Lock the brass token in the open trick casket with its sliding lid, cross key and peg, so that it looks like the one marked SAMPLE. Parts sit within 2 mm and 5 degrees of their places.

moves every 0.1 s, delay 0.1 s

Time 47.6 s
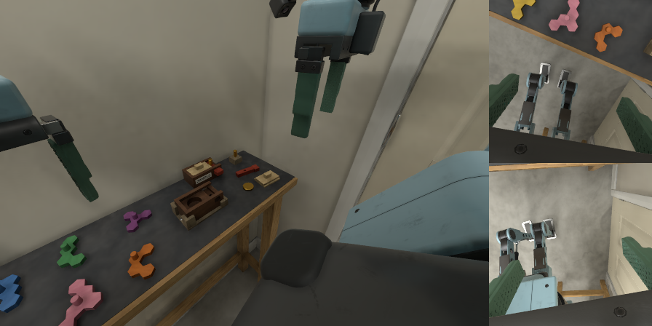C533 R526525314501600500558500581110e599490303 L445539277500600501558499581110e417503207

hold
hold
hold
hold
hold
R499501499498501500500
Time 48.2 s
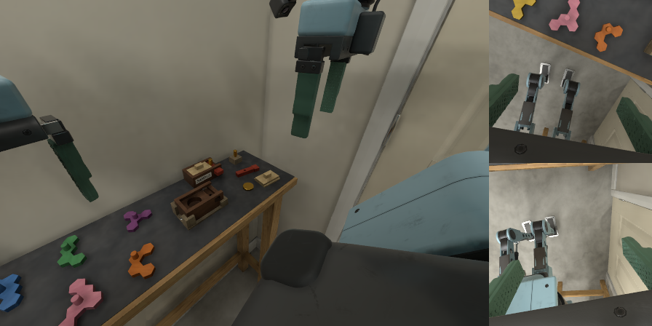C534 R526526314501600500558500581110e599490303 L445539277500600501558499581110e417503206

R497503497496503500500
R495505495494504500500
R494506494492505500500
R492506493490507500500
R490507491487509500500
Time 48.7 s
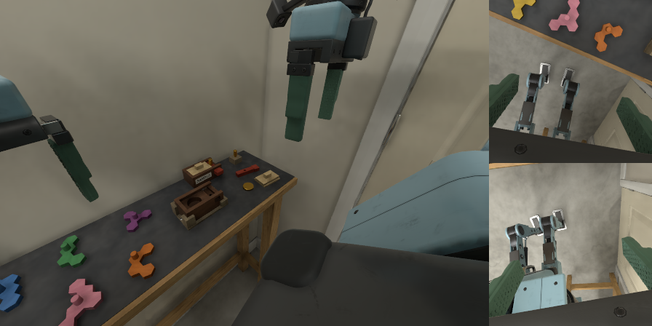C534 R524528312500599489564508576110e597489305 L445539277500600501558499581110e417503206

R488507489485511500500
R487507488483513499500
R485506487481514499500
R482505486479516498500
R477503487478519499500
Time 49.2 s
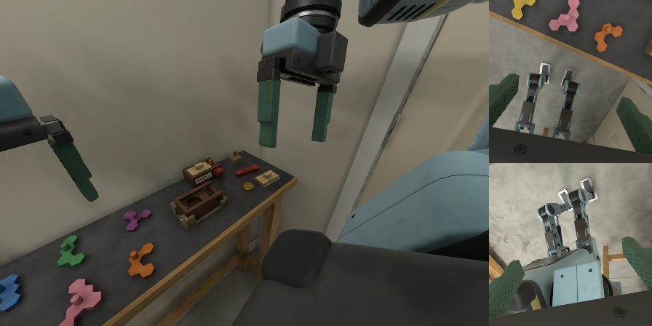C534 R516531305496591459580528553110e592489310 L445539277500600501558499581110e417503206

R470500487476521500500
R464495488475522502500
R460491491475524503500
R457488496474527503500
R456486502472528502500
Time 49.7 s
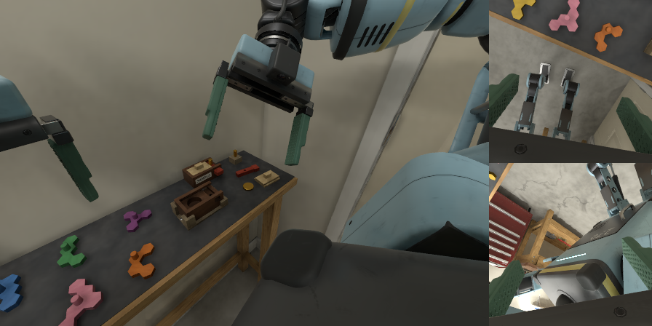C534 R498529299470564429591541499110e588492317 L445539277500600501558499581110e417502206

R456485510469530500500
R456485518467531498500
R456488527465532495500
R459494537463533492500
R463502546461534489500
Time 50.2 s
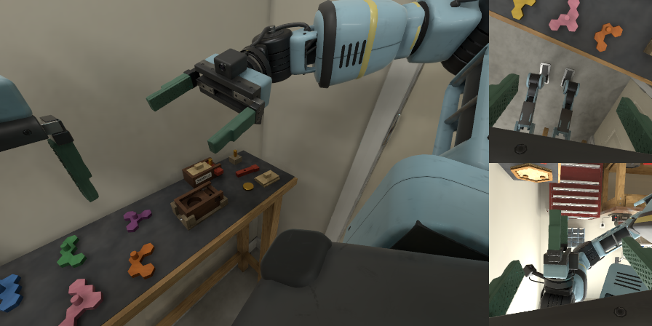C534 R473522308430523432571513431110e585499326 L445539277500600501558499581110e417502206

R467511553459534487500
R473522558457534486500
R480533559456534484500
R487539556455533483500
R490535547453530483500
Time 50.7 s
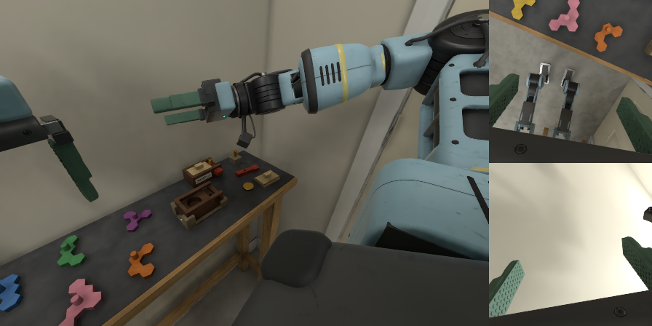C534 R458534338403510477512435425110e584508333 L445539277500600501558499581110e417502206

R490524535452528486500
R490514525452527488500
R493512517452525489500e494508507
R497513510452524489500e494506506
R501516503452524489500e495509507
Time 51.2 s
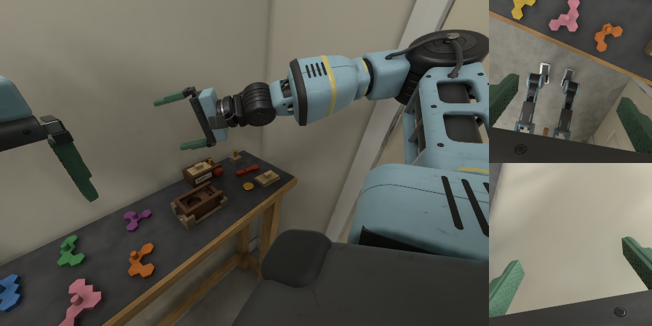C534 R454545353405531509470405512110e580512337 L445539277500600501558499581110e417502206

R506518498455522488500e496508506
R512520498462521486500e497505504
R519520501472519484500e499502501
R526519507482516482500e501499499
R530517510488514482500e503498498
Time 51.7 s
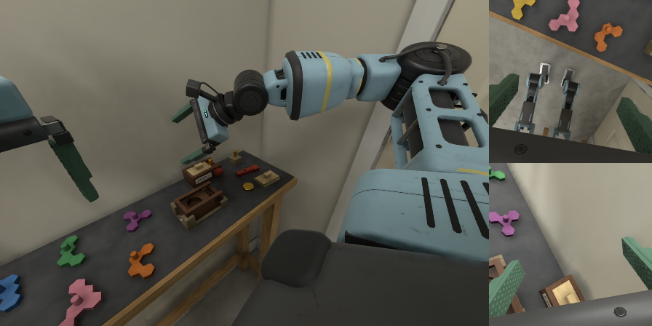C534 R460556354423563513471448580110e579514339 L445539277500600501558499581110e417502206

R532515510491513482500e503497497
R534513508492512482500e502497497
R534510506492512482500e502497498
R534508503492511483500e502497498
R533506501493510484500e502496497
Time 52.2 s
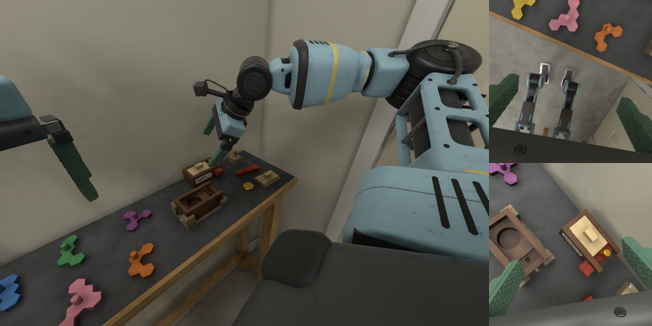C534 R478563358452586515478472594110e581514338 L445539277500600501558499581110e417503206

R531504500493509485500e502496497
R529502499493509486500e501497498
R528500498494508487500e502498498
R526499497495507488500e502498498
R524499496495506489500e500498499
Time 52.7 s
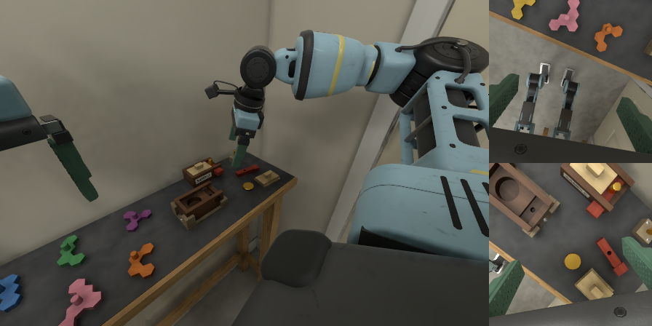C534 R495564357478597508490489599110e583513337 L445539277500600501558499581110e417502206

R521498496496505490500e501498499
R519498497496505491500
R516497497497504493500
R514497497498503494500
R511498497498503495500
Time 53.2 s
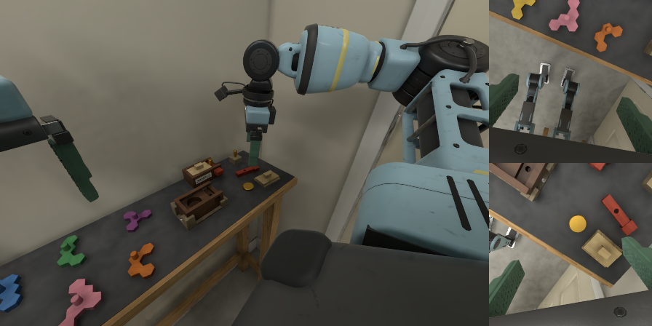C534 R505563355494600503498497600110e583512336 L445539277500600501558499581110e417503206

R508498498498502496500e500500500
R505498499499501497500e499502501
R503500499e499501501
R501500500
hold
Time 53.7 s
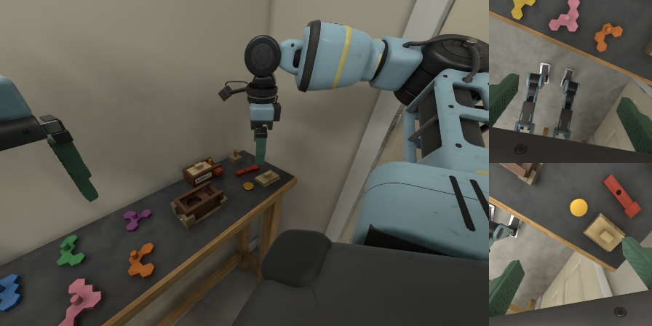C534 R509562354500600500501500600110e584512336 L445539277500600501558499581110e417502206

hold
hold
R498509502499500500494
R496518504499500500474
R494526506
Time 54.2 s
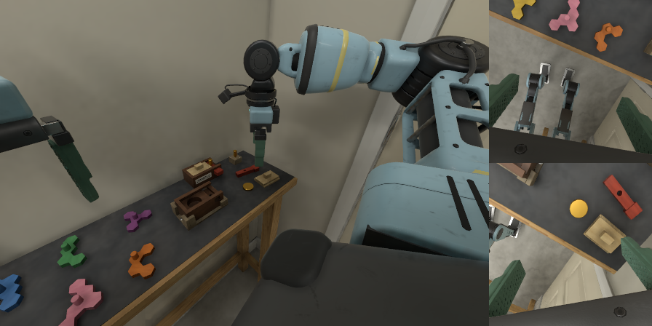C534 R508566356500600500501500600093e583513337 L445539277500600501558499581110e417503207

R492531506500500500468
R491536507
R491538508500500500478
R492535508
R493529506
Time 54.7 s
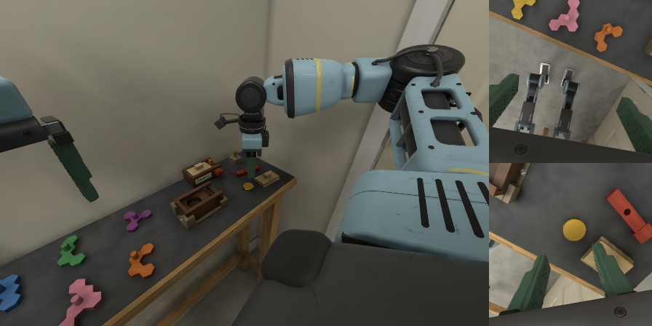C534 R503585359501600499501501600048e577516341 L445539277500600501558499581110e417503206

R496522503
R499515501
R500508500
hold
hold
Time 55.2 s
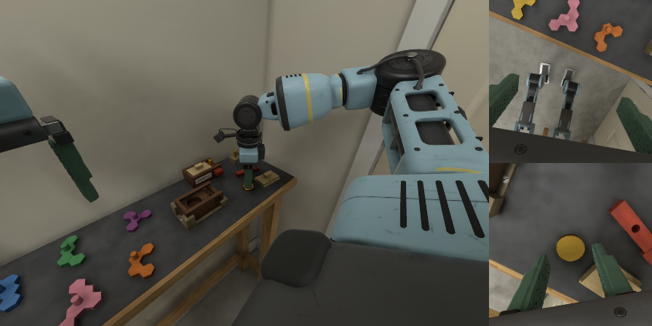C534 R502592360500600499501501600048e574517342 L445539277500600501558499581110e417503206

hold
R500506500
R501513501
R501514501
R500510500
R500505499
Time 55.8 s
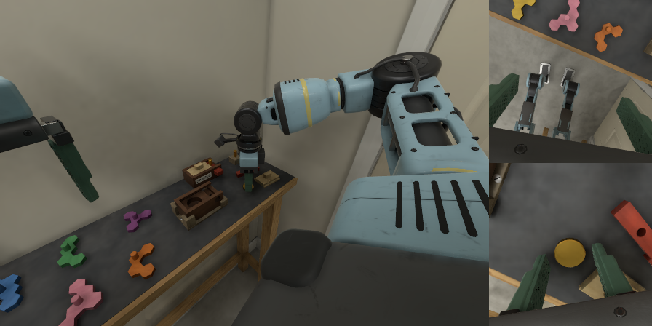C534 R502597360500600499501501600048e574519343 L445539277500600501558499581110e417503206

hold
hold
R500500501500501500478
hold
R500500500
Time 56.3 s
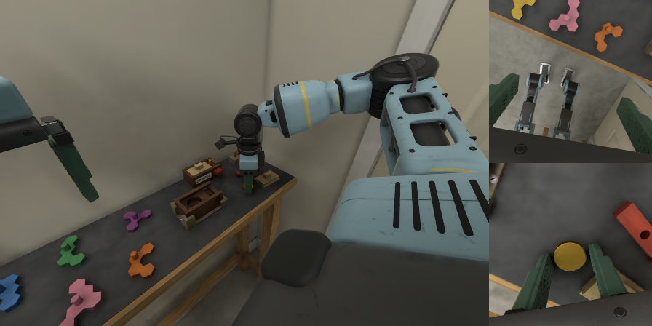C534 R502598360500600499501501600034e574519343 L445539277500600501558499581110e417503206

hold
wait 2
R497490498500503500490
R493479495500507500500
R484475489500512500500
R476476483500517500500
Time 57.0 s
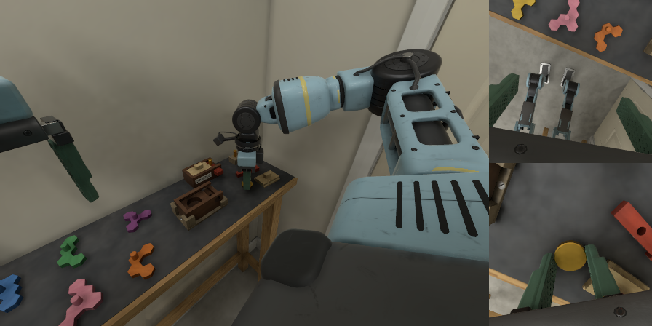C534 R500592359500600499509501600034e571514342 L445539277500600501558499581110e417503206

R471479480500519500500
R468482479500519500500
R468484478499518500500
R468486478499518500500
R467489478500518500500
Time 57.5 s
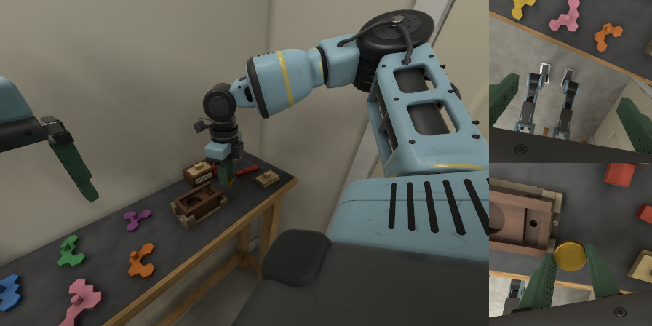C534 R484582347501600499543500590034e554502338 L445539277500600501558499581110e417503206

R467492477500519500500e470493496
R467496477500518501500e473503501
R471502481500516501500e475509504
R481510488500511500500e483513507
R492515495e492515509
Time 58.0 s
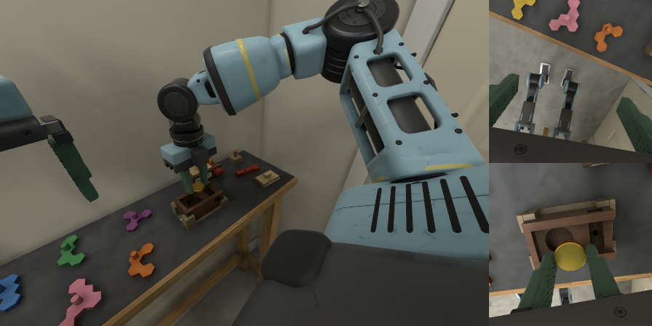C534 R467580336501600500570500572034e540502338 L445539277500600501558499581110e417502206

R498510499500501501500e499510506
hold
hold
hold
R501505501
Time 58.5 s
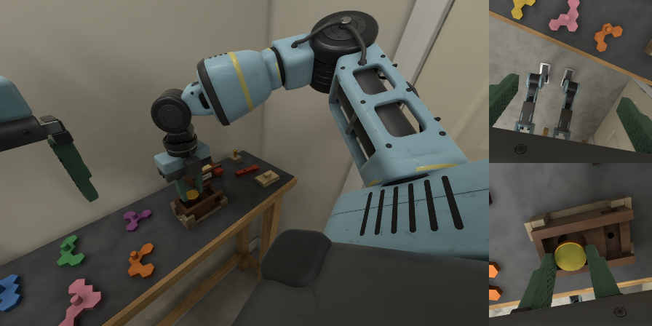C534 R466583335500600500571500570034e539505340 L445539277500600501558499581110e417503206

R502509502
R501511502
R500511501e499509505
R500509500e500511506
R500507500e501509505
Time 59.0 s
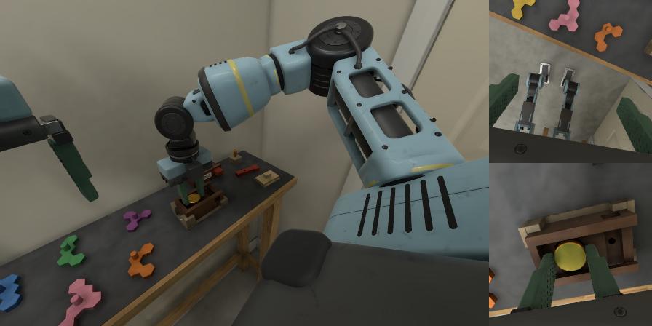C534 R466588336500600499571500570034e539509342 L445539277500600501558499581110e417503206

hold
hold
hold
R500500500500500500510
R501500500500500500504
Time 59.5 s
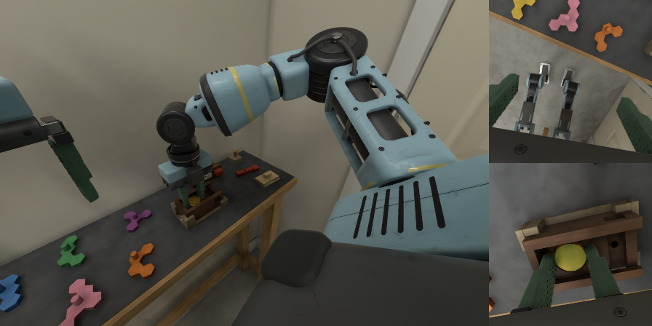C534 R466590336500600500571500570037e539510343 L445539277500600501558499581110e417503206

hold
R500500500
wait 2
R500489500
R502479501
R514479509500501500500
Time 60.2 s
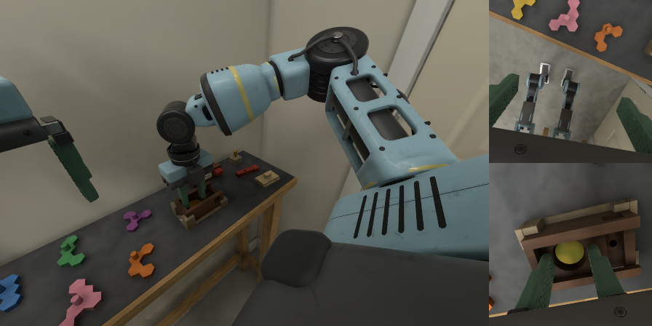C534 R466586336500600500571500570038e541508342 L445539277500600501558499581110e417503206

R528485518500502500500
R537491525500502500500
R541495527500503500503
R543498528500503499500
R543499528500502499500
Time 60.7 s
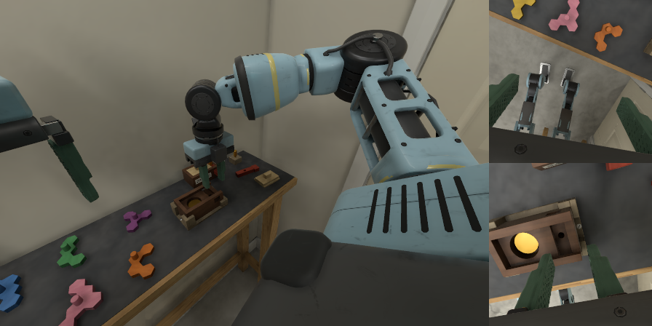C534 R486580349500600499574501567041e562513344 L445539277500600501558499581110e417503206

R543501528501502499500e541526500
R543502529501503499500e539531499
R543504529500503499500
R542507528500503499500
R537510525
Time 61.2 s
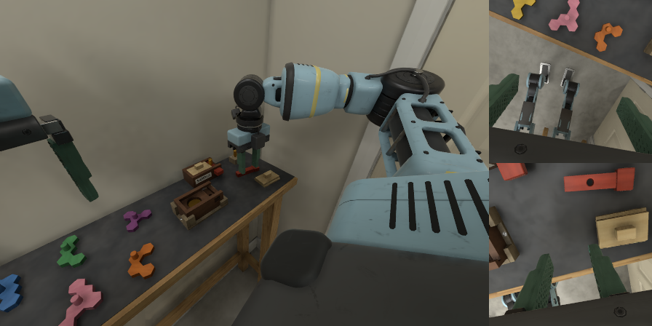C534 R507581363500600500577500564041e583530342 L445539277500600501558499581110e417502206

R531512521501502500500
R519515513
R509516506
R503510502
R500503501500500499500
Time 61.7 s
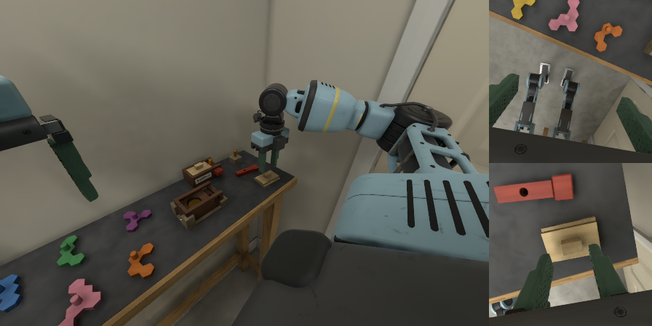C534 R519588370500600500579500562041e590542341 L445539277500600501558499581110e417502206

hold
hold
R500507500
R500514500
R500515500
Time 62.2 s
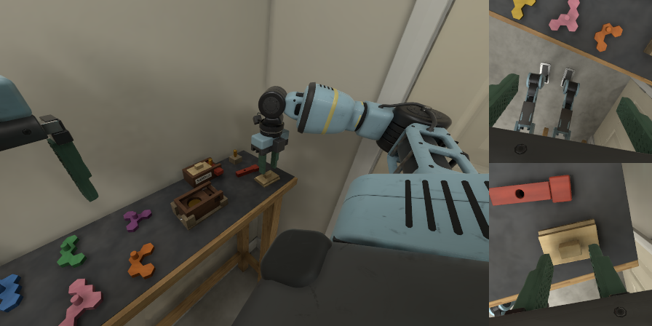C534 R518591371500600500578500562041e589542341 L445539277500600501558499581110e417502206

R500512500
R500507500
hold
hold
R500500500500500501472
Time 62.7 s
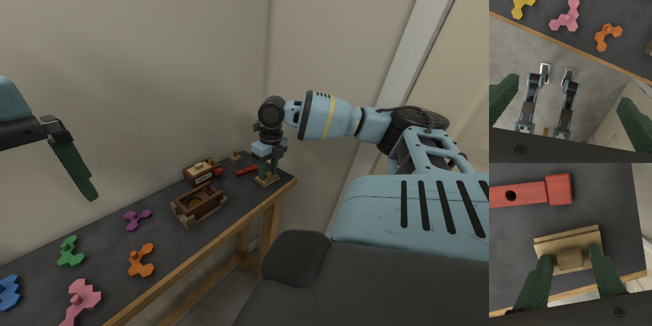C534 R519595370500600500578500562041e590542341 L445539277500600501558499581110e417502206

hold
hold
hold
hold
hold
R495491498
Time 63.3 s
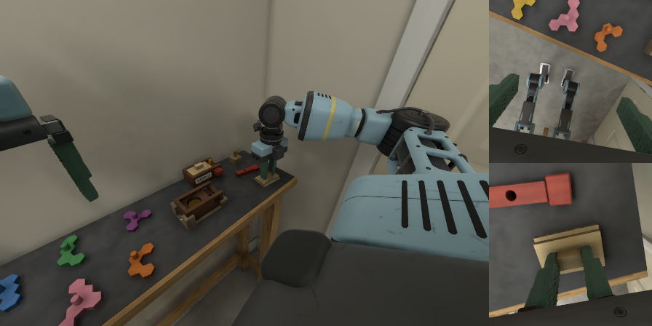C534 R519595370500600500578500562025e590543341 L445539277500600501558499581110e417502206

R489484496500499500500
R477483491500497500500
R465487486500496500500
R458490482500496500500e465461507
R455493481500496500500e461467506
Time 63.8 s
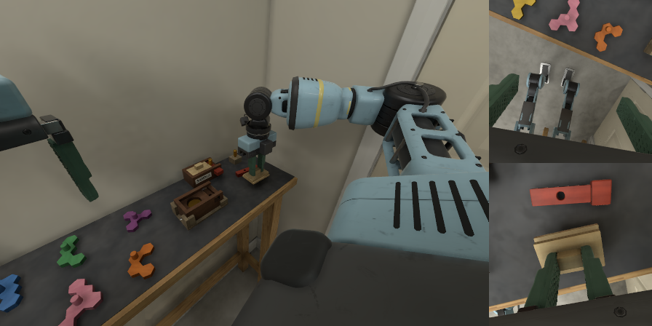C534 R504588365500600501575499566025e578526344 L445539277500600501558499581110e417503206

R458495482499496501500
R464497483499496501500
R475498485
R484499488
R492500493
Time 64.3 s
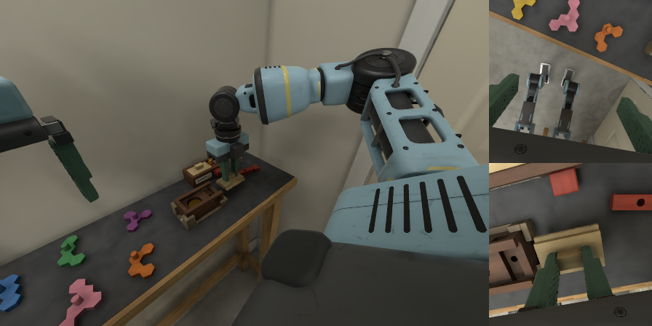C534 R487586356500600500572500570025e562516345 L445539277500600501558499581110e417503206

hold
hold
hold
R499499499
R498499498
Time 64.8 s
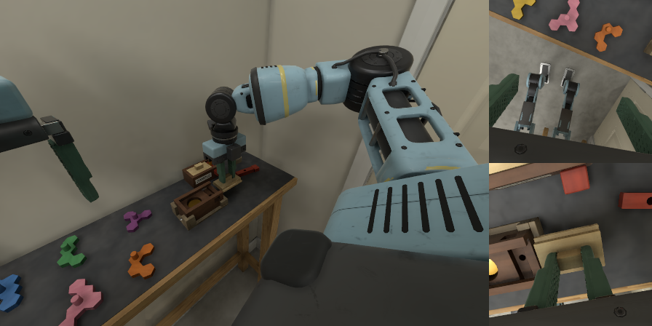C534 R486586355500600500572501570025e562516345 L445539277500600501558499581110e417503206

R497500497
R496501496
R496500496
R496500496
R497500497
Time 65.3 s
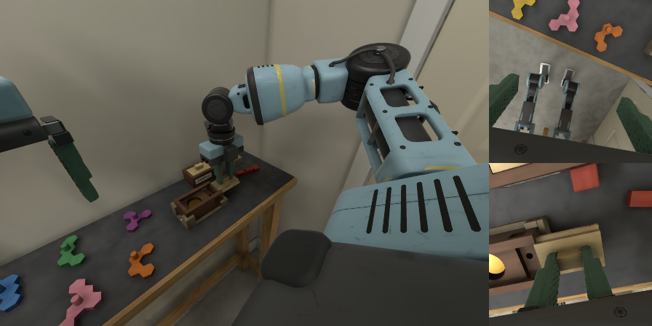C534 R485586353500600500572500570025e560515345 L445539277500600501558499581110e417503206

hold
hold
hold
R496500496
R491500491
R487500487
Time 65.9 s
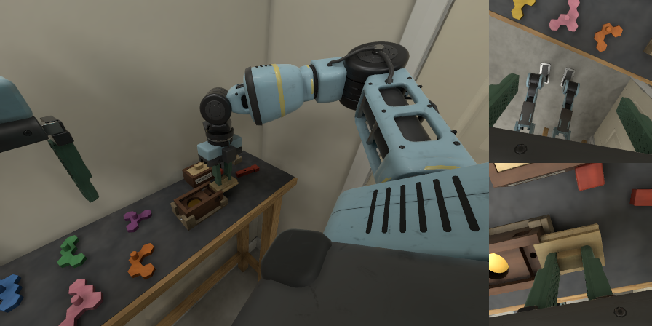C534 R483586352500600500572500570025e557514344 L445539277500600501558499581110e417503206

R484500484
R482500483
R482500482
R482500483
R483500483
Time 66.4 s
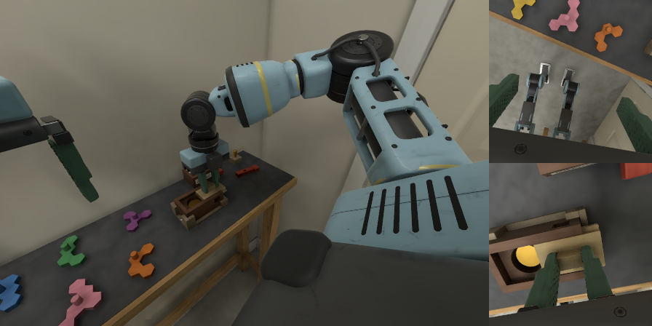C534 R474586343500600500572500570025e547510343 L445539277500600501558499581110e417503206

R486500486
R489500489
R491500492500500500500
R494500494
R497500497
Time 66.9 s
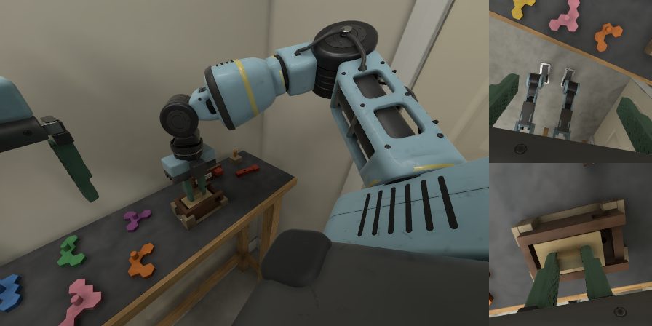C534 R467586337500600500572500570025e540507341 L445539277500600501558499581110e417503206

hold
hold
hold
R499500499500500500510
R499500499500500500509
hold
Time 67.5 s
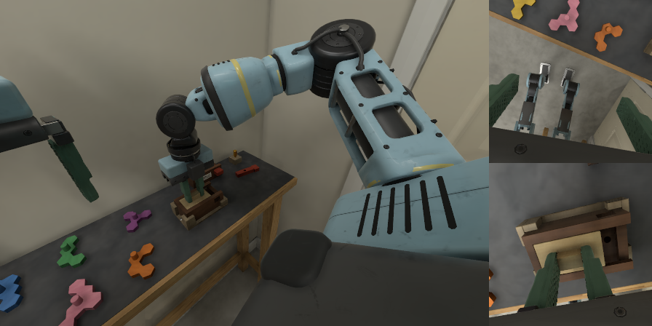C534 R467586336500600500572500570035e540507341 L445539277500600501558499581110e417503206

hold
R501495501500499500500
R502485502500498500500
R507481507500493500500
R515487516500487500500
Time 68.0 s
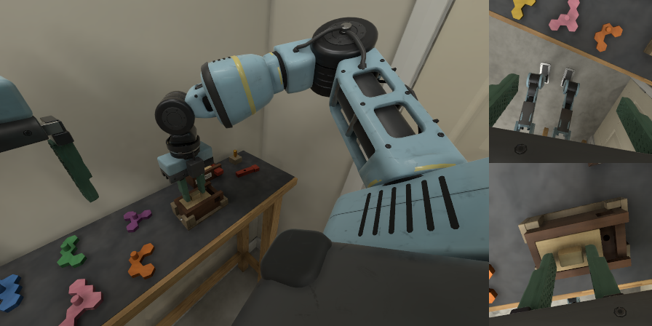C534 R467582337500600500569500572034e543506341 L445539277500600501558499581110e417503206

R520495523500483500500
R521499525500481500500
R521500525500481500503
R521500525500481500500
R522501525500481499500
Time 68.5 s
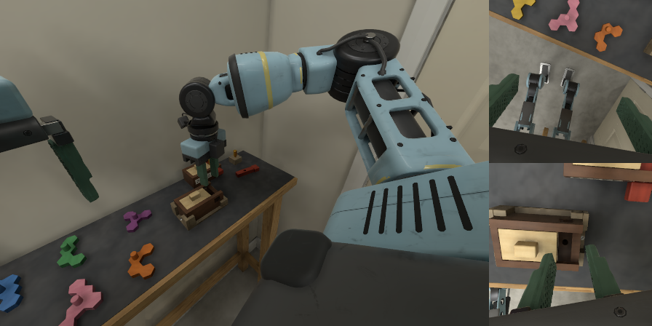C534 R478580349499600500542500591037e556512344 L445539277500600501558499581110e417503206

R522502524500482499500e520516504
R521502524501482500500
R521503524501481500500
R521503524500481500500
R521504524500481500500
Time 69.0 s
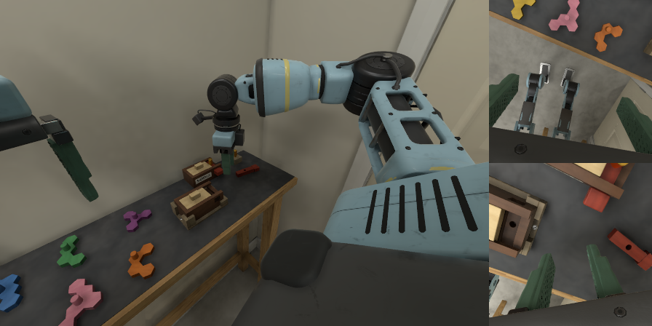C534 R490581363499600500507500600037e566520345 L445539277500600501558499581110e417502206

R521505524500481499500
R520505525501482499500
R520506524501482500503
R521507523500481500500
R521509524500481500500
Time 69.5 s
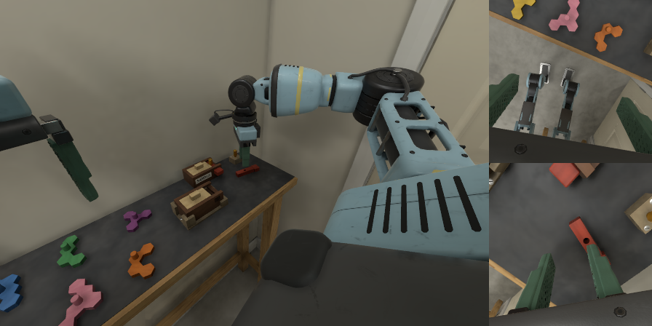C534 R502583376500600500472500596040e573526345 L445539277500600501558499581110e417502206

R519511523500481500500
R515514518501485500500
R509517511501491500500
R504513504
R501506501
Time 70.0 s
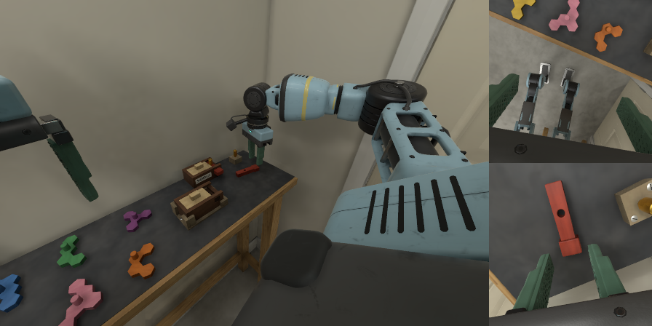C534 R510591385499600500448499585040e576531345 L445539277500600501558499581110e417502206

R500502500
hold
R500500500
R500504500
R501511500
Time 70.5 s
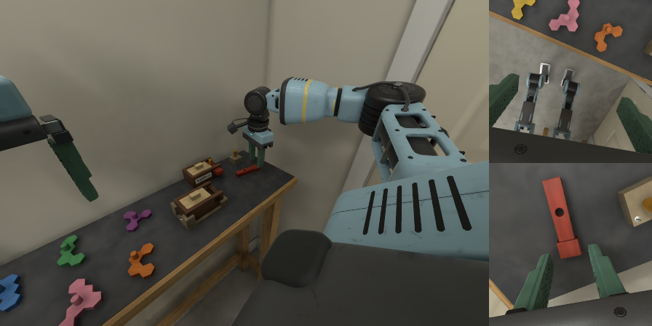C534 R510592385499600501448499585040e576531346 L445539277500600501558499581110e417502206

R501515500
R500514500
R500509500
R500504500
hold
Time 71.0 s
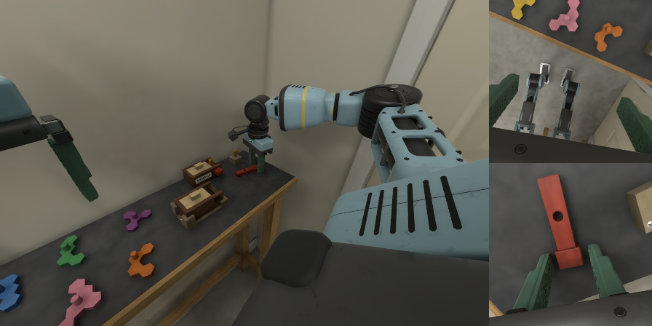C534 R510598385500600501448499585040e576532346 L445539277500600501558499581110e417502206

hold
R500500500500500500473
hold
hold
hold
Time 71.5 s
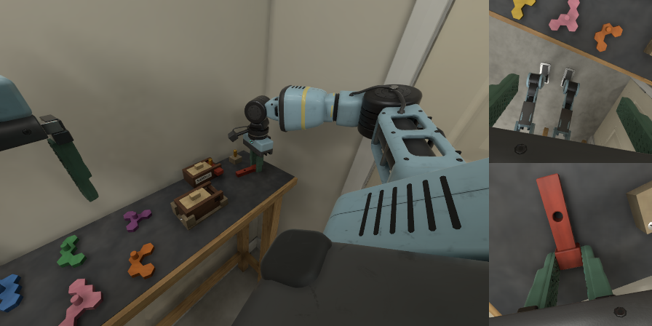C534 R510598385499600501448499586025e576532346 L445539277500600501558499581110e417502206

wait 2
R500491495500503500500
R500483488500508500500
R500483477500513500500
R501488467500516500500
R501492463499518500500
